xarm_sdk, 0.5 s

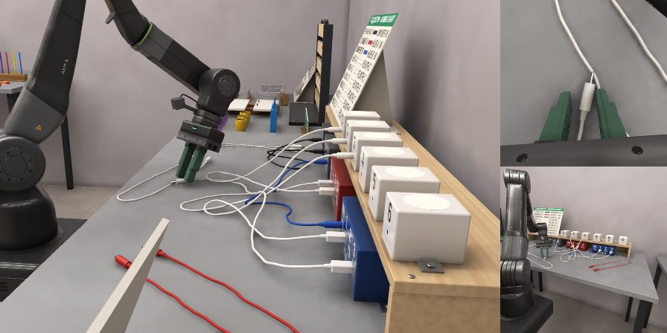R 402 118 22, -31 -33 -89, -73 68 0, 25. Base. Camera 642 -938 362, -8 96 -28, 100 9 1
arm.set_servo_cartesian([402.4, 117.9, 21.9, 179.8, -27.2, -132.9])
arm.set_gripper_position(194)
base.move(0.0, 0.0, 0.0)

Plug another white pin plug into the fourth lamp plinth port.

arm.set_servo_cartesian([405.7, 112.0, 16.7, 180.1, -26.8, -132.6])
arm.set_gripper_position(159)
